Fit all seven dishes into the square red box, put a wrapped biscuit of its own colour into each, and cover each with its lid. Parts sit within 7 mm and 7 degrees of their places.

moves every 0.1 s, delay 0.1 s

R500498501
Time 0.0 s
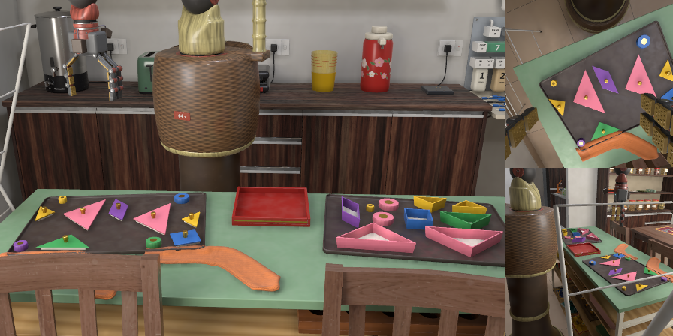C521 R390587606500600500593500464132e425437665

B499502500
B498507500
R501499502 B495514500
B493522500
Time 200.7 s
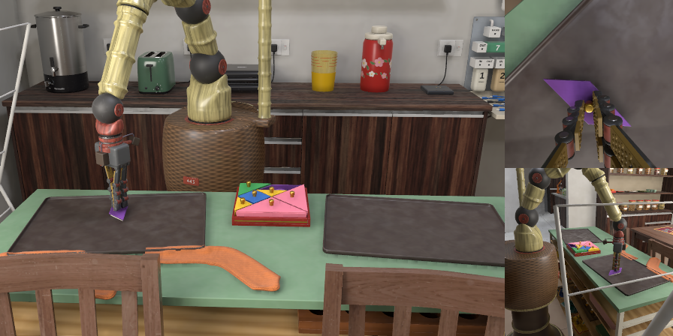C521 R402660595500600500582500443011e429506651

R511459503500498500500
R524456506500494499500
R540462509501487500500
R552473511501481500500
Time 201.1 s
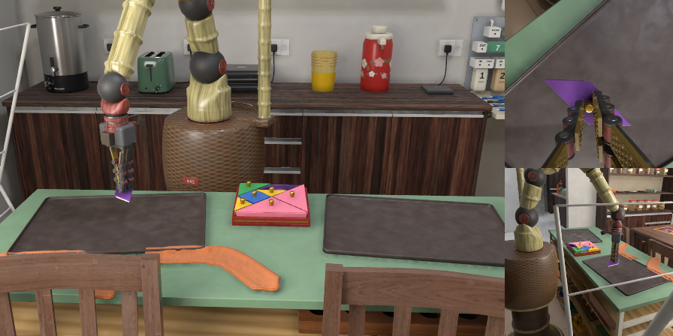C521 R411643597500600499587500450011e438495661

R559484512501477499500
R561491513500475499500
R562496514500475499500
R562498515500475499500
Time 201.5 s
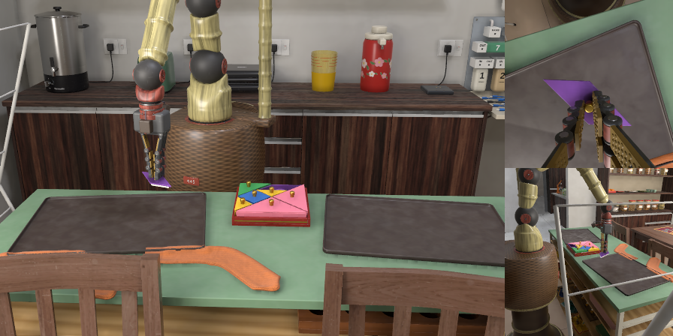C521 R437639602499600499598501482011e451490668

R562499514500475498500
R562500514500475498500
R562499514500475499500
R562499514500475499500
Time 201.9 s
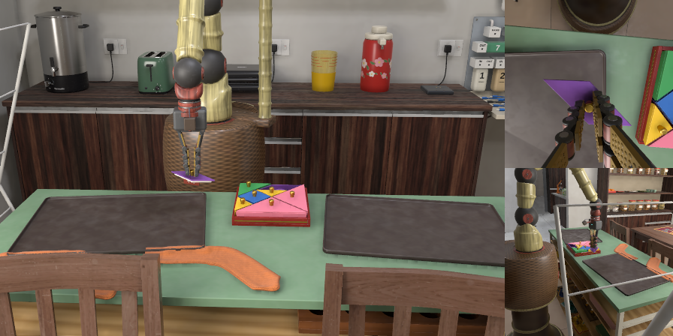C521 R462639607499600499599501517011e461488673

R562499514501475498500
R562499514501475498500
R562499514500475498500
R561500514500476499500
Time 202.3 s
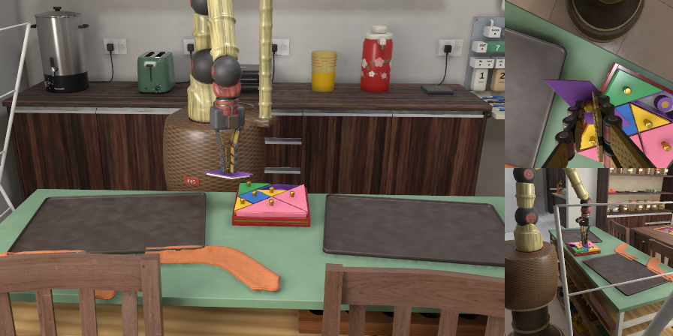C521 R488639612499600499586501550011e471487675

R559501514500478499500
R556503513501480498500
R550506511501486498500
R542510510500491498500
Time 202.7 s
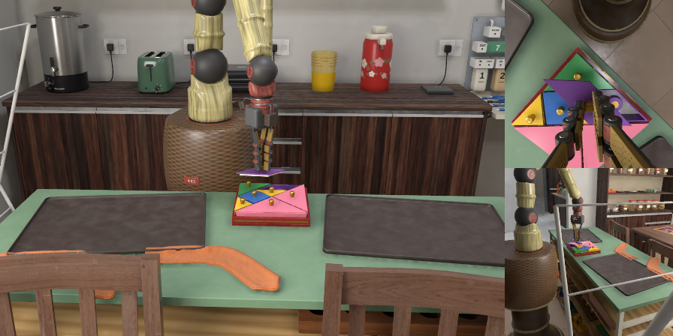C521 R511641617500600500570500572011e481489675

R531514508500496499500
R520517506
R510515503
R503512501
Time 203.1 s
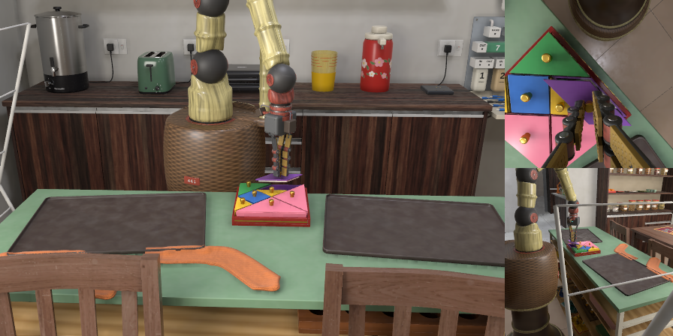C521 R521647619500600500567500574011e488493671

R499506501
hold
hold
hold
